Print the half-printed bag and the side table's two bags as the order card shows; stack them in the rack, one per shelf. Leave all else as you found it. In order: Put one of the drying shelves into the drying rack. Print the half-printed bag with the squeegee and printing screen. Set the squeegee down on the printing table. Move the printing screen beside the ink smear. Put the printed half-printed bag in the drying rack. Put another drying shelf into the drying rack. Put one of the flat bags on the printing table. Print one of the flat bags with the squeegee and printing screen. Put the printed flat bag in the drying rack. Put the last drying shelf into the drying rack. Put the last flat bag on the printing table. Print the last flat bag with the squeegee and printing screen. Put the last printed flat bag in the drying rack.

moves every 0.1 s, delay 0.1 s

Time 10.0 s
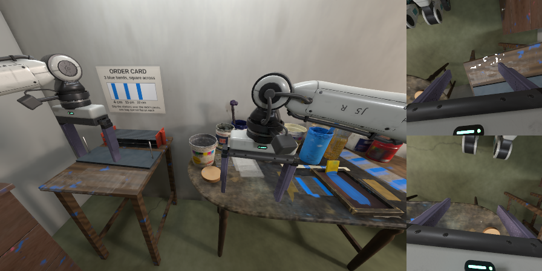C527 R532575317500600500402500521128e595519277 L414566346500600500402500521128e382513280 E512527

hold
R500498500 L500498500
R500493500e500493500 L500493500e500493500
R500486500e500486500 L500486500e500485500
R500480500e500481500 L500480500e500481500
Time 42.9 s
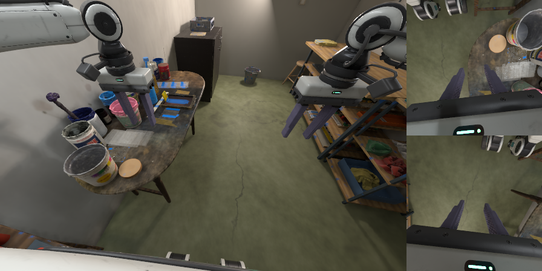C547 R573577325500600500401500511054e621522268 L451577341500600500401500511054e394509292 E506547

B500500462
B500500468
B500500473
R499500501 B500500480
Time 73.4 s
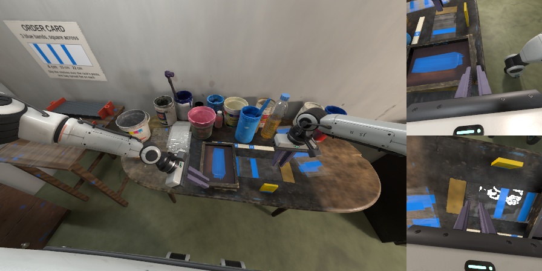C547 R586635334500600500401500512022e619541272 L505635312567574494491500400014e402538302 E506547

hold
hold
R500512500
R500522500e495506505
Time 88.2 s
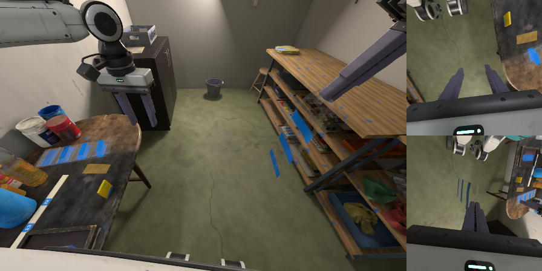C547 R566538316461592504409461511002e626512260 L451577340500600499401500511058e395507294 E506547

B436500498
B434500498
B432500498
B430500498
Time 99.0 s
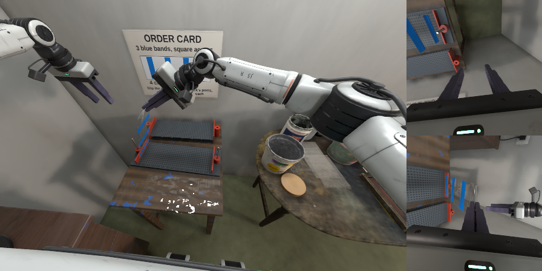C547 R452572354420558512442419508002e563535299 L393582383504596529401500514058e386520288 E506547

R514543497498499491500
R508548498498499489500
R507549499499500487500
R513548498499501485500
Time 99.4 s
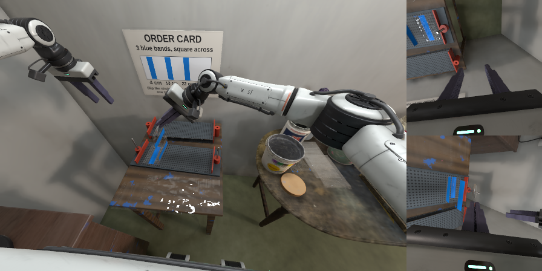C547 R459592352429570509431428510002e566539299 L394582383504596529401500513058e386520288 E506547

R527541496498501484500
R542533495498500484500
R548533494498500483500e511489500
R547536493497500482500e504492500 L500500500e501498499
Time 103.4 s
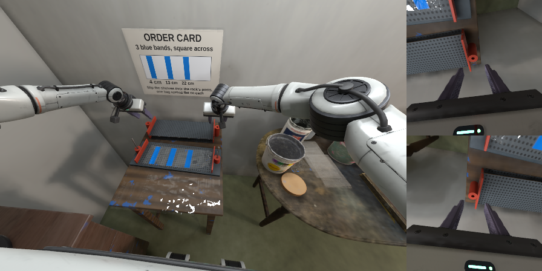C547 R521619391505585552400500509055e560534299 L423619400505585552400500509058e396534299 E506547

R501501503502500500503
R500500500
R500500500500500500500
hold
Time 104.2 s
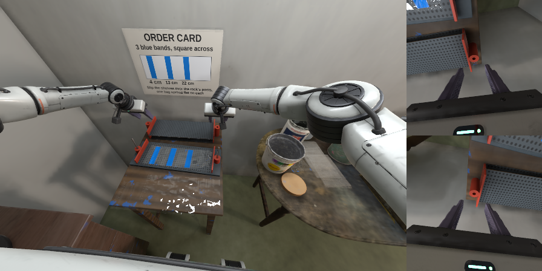C547 R521621392505585553400500509058e559536300 L423621401505585553400500509058e397535299 E506547

R499528500 L500528500
R500525500 L499525501
R500521500 L500521500
R500517500 L500517500
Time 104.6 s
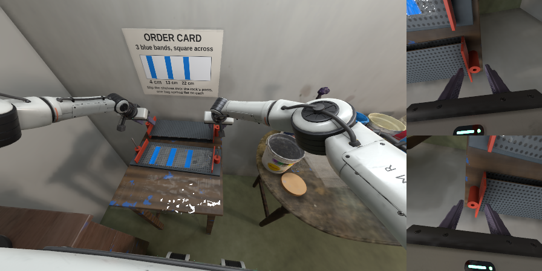C547 R521631392505585553400500509058e556543299 L423631401505585553400500509058e399540300 E506547

R500509500 L500509500
R500503500
L500500500
R500500500500500500460 L500500500500500500460
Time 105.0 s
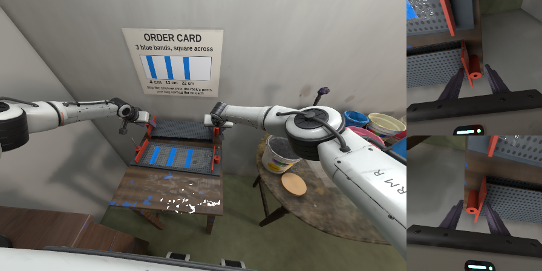C547 R521634392505585553400500509058e555546299 L423634401505585553400500509058e400543301 E506547

R500500500500500500460 L500500500500500500460
R500500500500500500460 L500500500500500500460
R501500500500500500460
R500499500500500500490 L500500500
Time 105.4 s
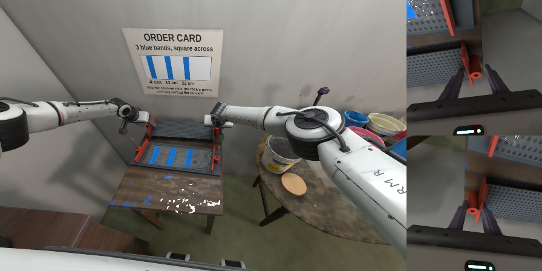C547 R521635392505585553400500509036e555546298 L423635401505585553400500509053e400543301 E506547

R500499500500500500490 L500500500500500500460
R500500500500500500490 L500500500500500500490
L500500500500500500490
L500500500500500500490
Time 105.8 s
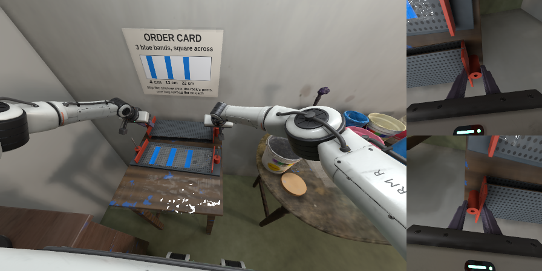C547 R521635392505585553400500509036e555546298 L423635401505585553400500509036e400543301 E506547

hold
hold
hold
hold
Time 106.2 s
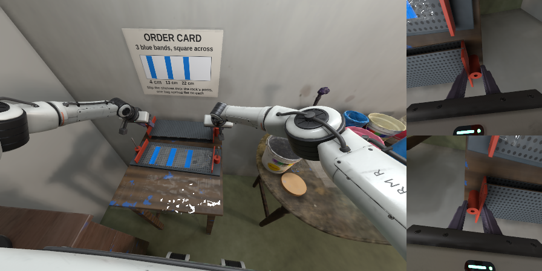C547 R521635392505585553400500509036e555546298 L423635401505585553400500509036e400543301 E506547

R500487500 L500487500
R500473500 L500474500e494482498
R500462500e513478503 L501462500
R500458499e514474502 L500457499
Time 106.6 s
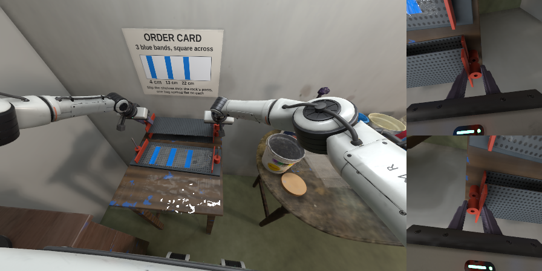C547 R521627392505585553400500509036e557542299 L423627401505585553400500509036e399539300 E506547

R500455496 L500455496
R499458489 L499458490
R498468475500501500500 L499468478500501500500
R497481462 L498481466
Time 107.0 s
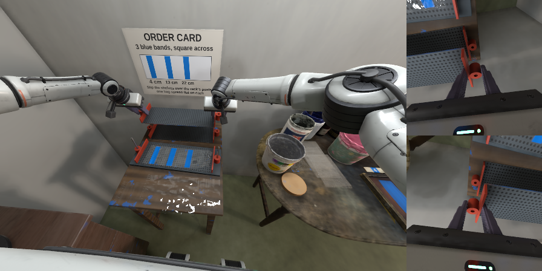C547 R521608388505585553400500509036e563528299 L422608397505585553400500509036e393529296 E506547

R497491455500501500500 L498492459500502499500e472491472
R497498453499501500500 L498498458e475493472
R497501452499501500500 L498501457499502500500
R497501452499501501500 L498501457499502500500
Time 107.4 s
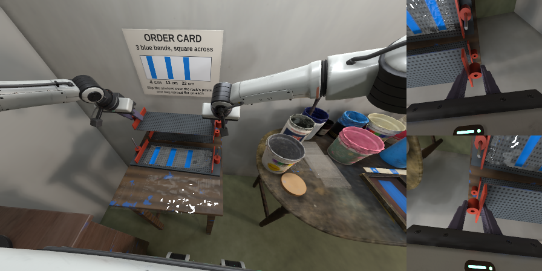C547 R519605365507584553401500512036e573514296 L421605377506585553401500511036e379525281 E506547

R497500455499501500500 L498500459e477512467
R497500458499501500500 L498501462499502499500
R497501468 L499501471
R498501479 L499500481
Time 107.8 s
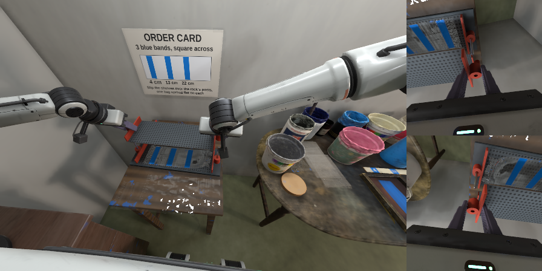C547 R518605349508585553401501514036e575510294 L420605362507585553401500513036e372528271 E506547

R499501490 L500500491
R500501497
L501500500500501499500
hold
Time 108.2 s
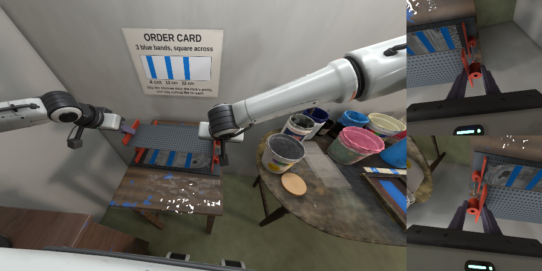C547 R518605345508585553401500514036e575509294 L420605359507585552401500513036e369529266 E506547

R500501499 L500501500
R500506498 L501506499
R500511497 L501511497500501499500
R500512497 L501512498
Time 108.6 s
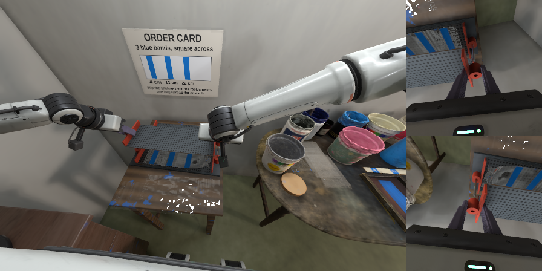C547 R518607344508585552401500514036e574511294 L420608358507585552401500514036e369530267 E506547

R500512498 L501511499
R499511500 L500510500
R500509500 L500509500
R500506499 L501506500
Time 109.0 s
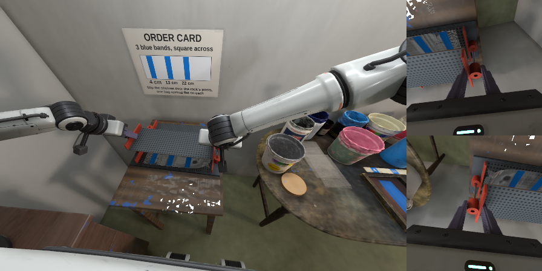C547 R518612344508585552401500514036e574513295 L420612358507585552401500514036e370531267 E506547

hold
L500499500500501499500
hold
hold
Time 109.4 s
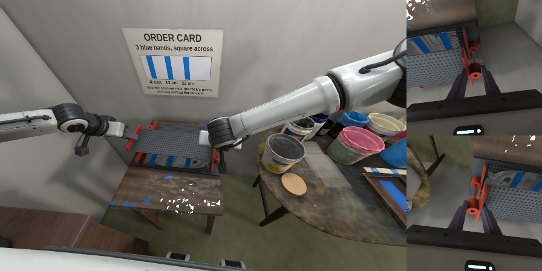C547 R518613344508585552401500515036e573514295 L420613358507585552401500514036e370531268 E506547

R500513500 L501512500
R500526500 L501526500
R500533500 L501533500
R499533500 L500533499
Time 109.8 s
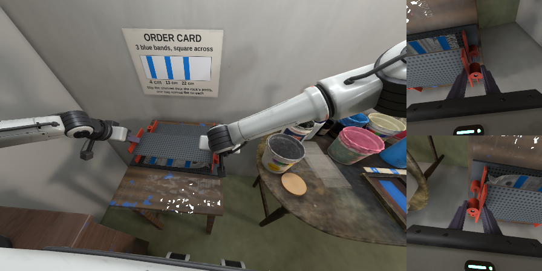C547 R518620344508585552401500515036e572518297 L420620358507585552401500514036e371532269 E506547

R500527499 L500526499
R500518499 L501518499
R500509500 L501509499
hold
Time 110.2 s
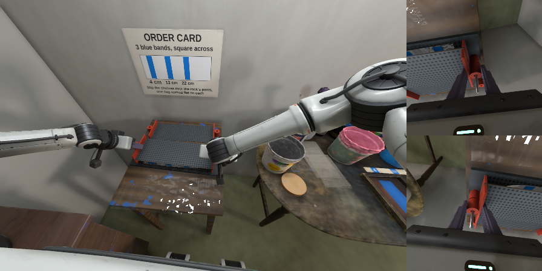C547 R518631344508585553401500514036e570527298 L420631358507585553401500514036e373536273 E506547

hold
hold
hold
hold
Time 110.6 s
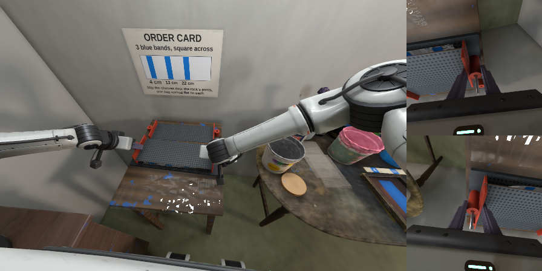C547 R518631344508585553401500514036e570527298 L420631358507585552401500514036e373536273 E506547

hold
hold
R500500500500500500518 L501500500500500500518
hold
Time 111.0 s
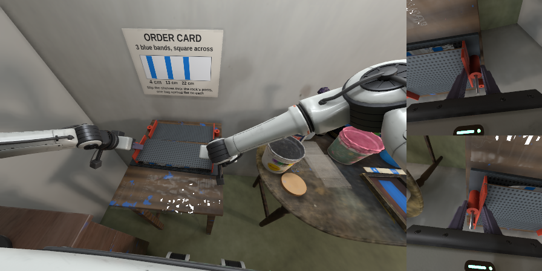C547 R518631344508585553401500514036e570527298 L420631358507585552401500514036e373536273 E506547

hold
hold
hold
hold
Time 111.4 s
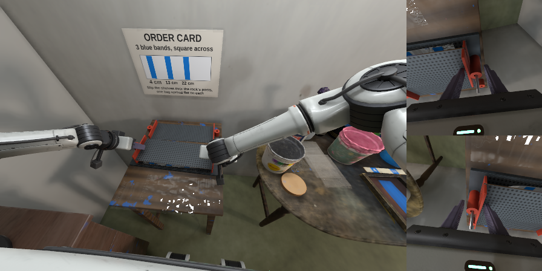C547 R518631344508585553401500514054e570527298 L420631358508585552401500514054e373536273 E506547

R500494499 L500493499
R500483498 L499480497
R500472496e505476496 L499467495
R499466494 L499458493
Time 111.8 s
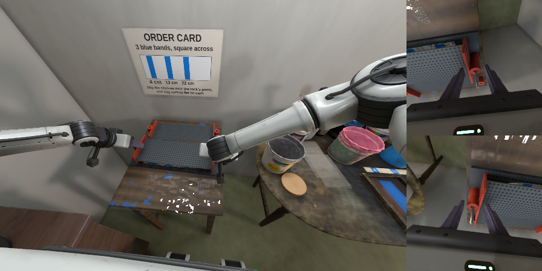C547 R518626343508585553401500514054e571524298 L420625357508585552401500514054e372535271 E506547

R498469491498500500496 L500464485498499502495
R498479484495500500500 L502482473493498507500
R497492478491499501491 L504500465490497510488
R496504474488499501500 L505513461488496511500
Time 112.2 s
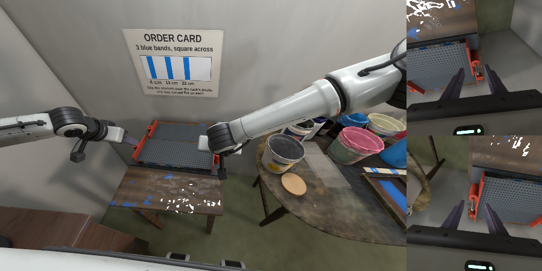C547 R516615336506588546401500513045e574514295 L421614346499589545401493512054e369532266 E506547

R496512472487499501493 L505519459487495512482
R496519471485499502500 L504520459487495513500
R495522470485498502493 L505519460487496512493e517497529
R495523470485498502500 L505518459487496512500e520497531
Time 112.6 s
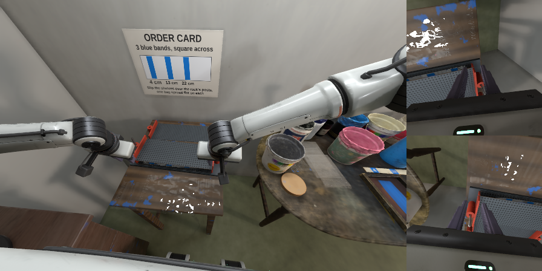C547 R515621325504596529401500512031e576516296 L422621330481594529403478508029e373532274 E506547

R496522470485499502494 L504517460488495512494e522501531
R496520471486499501500 L505517460488495512500
R496517475488499501497 L505515464489496510497
R497513481490499501500 L504511473491497508500
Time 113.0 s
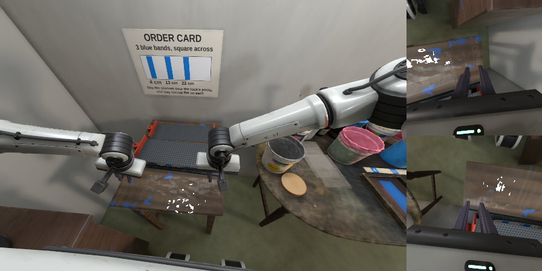C547 R513630312501600508400501509022e576524297 L424628312462592511408462507020e383533287 E506547

R498509488494499501500 L502507484494498505500
R499504495 L501503494
R500500498499500500500
hold
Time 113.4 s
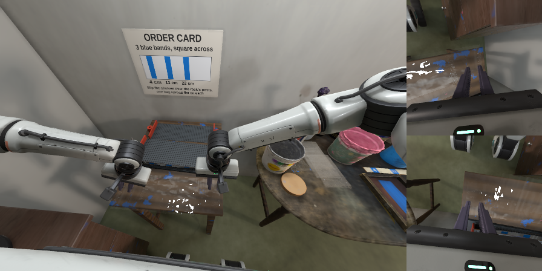C547 R512633308500600500400500508022e576528298 L425631306456590504410456507020e389535293 E506547

L500500500
hold
hold
hold
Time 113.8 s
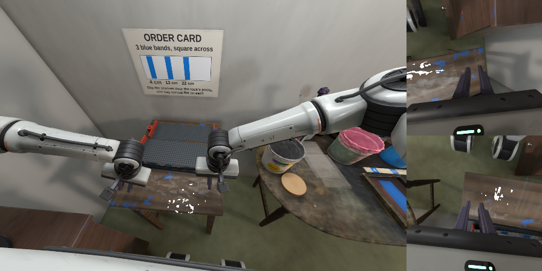C547 R512633307500600500400500509022e576528298 L425631306457590504410457507020e389535293 E506547

hold
R500510500 L499512500
R500519500 L499524500
R500523500 L500526501
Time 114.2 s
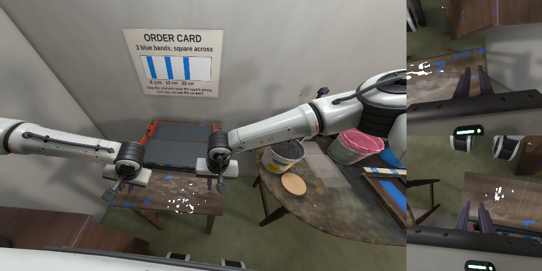C547 R512636308500600500400500509022e576529298 L425635306457590503410456507020e389536293 E506547

R500521501 L500521500
R500516500e495508502 L501516500
R500511500 L501511500
R500508500 L500505500
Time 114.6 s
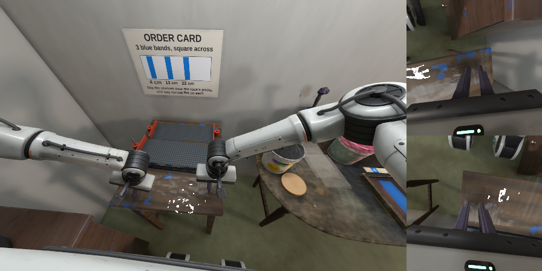C547 R512644308500600500400500509022e574535298 L425643306456590504410456508020e391542295 E506547

R500507500
R500505500
hold
R500504500500500500490
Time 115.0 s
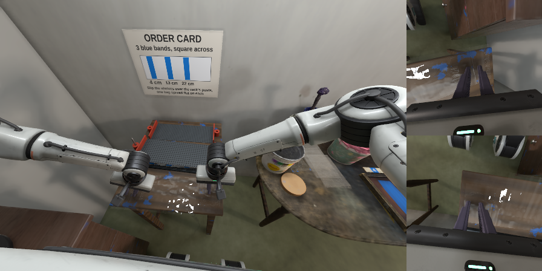C547 R512646308500600500400500509022e573536299 L425644307457590504410456507019e392542295 E506547

R500504500500500500490
R500504500500500500490
hold
R501504500500500500493
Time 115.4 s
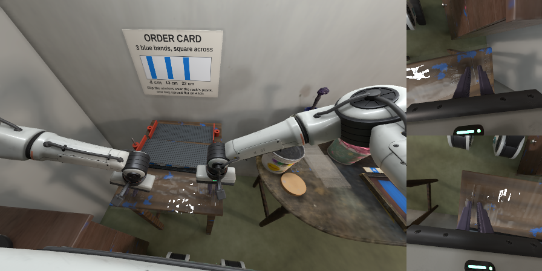C547 R512646308500600500400500509012e573536299 L425643307457590504410456507019e392542295 E506547

R501504500500500500494
R501504500500500500494
R501504500500500500495
hold
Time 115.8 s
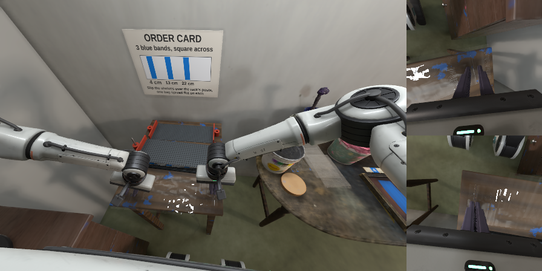C547 R512646308500600500400500509002e573536299 L425643307457590504410456507019e392542295 E506547

hold
hold
hold
hold
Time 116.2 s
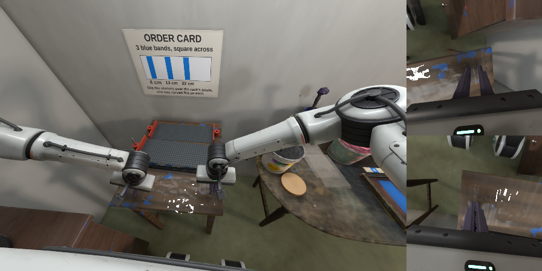C547 R512646308500600500400500508002e573536299 L425643307457590504410456507019e392542295 E506547

R507493499
R514481499
R516471499
R516467498
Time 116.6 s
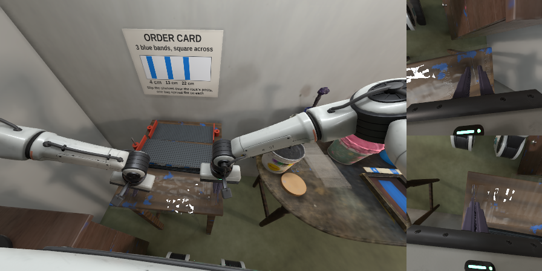C547 R516640307500600501400499508002e577533298 L425643306457590504410456507019e391542295 E506547

R514462499499500500500
R512457500499500501500
R509452500500500502500e522469486
R507450499500500503500e521470484
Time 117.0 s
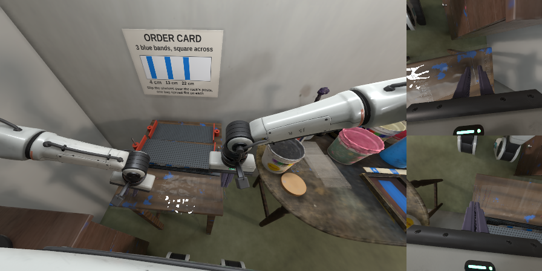C547 R522622307498600501400498509002e587522294 L425643306457590504410456507019e391542295 E506547

R506449499499500502500e519474484
R506449500499500502500e519478483
R506449500500500503500e518478481
R506450500500500503500
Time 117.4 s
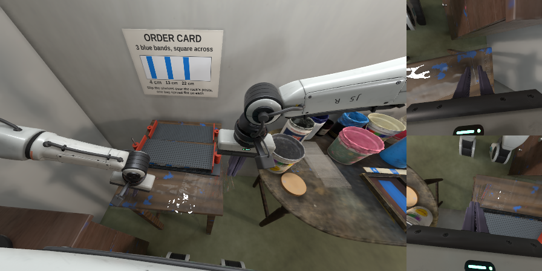C547 R525596307493600501401492509002e598507284 L425643306457590504410456507019e391542295 E506547

R505450500500500502500
R505449500499500502500 L500501500
R507449500499500503500 L500489500
R509450501500500504500e512487482 L500473500
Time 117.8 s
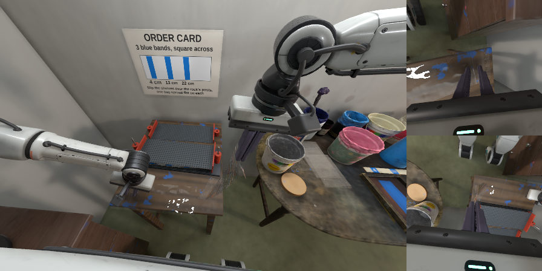C547 R527576306489599501401489508002e603502278 L425643306457590504410457508020e392542295 E506547

R515453502500500504500e515489480 L503461504500500499500
R522457505500501505500e519496479 L506457509499500497505
R531464509500501507500e525505477 L512457517499500494500
R537469511501500508500e526510477 L517458523499501491508
